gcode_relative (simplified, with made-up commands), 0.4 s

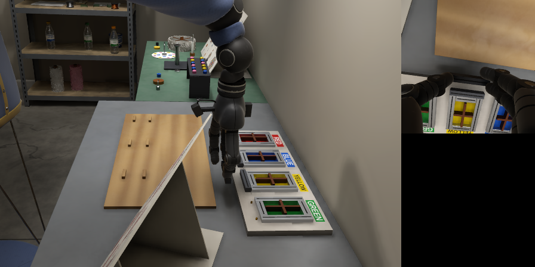R 830 -152 75, -2 3 -100, -28 96 3, 50, tips 0 -37 176, 15 29 176, -15 43 179. Base. Camera 855 -1009 561, -9 90 -43, 99 12 4

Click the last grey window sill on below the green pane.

G91 G1 X51.1 Y-72.8 Z-6.9 A0.0 B-0.3 C-0.4 S35.7
